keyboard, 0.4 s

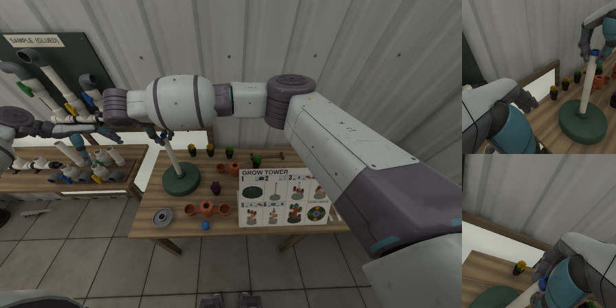R -288 455 486, -1 100 0, 26 0 97, 16, tips 19 39 153, 31 74 154, 6 75 155. L -560 504 460, 38 90 -20, -47 0 -88, 119, tips 22 14 152, 30 -130 154, 6 -130 154. Base. Camera 786, 0 75 66, 100 0 0

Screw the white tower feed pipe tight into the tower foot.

R> a1 w1 e17 x16
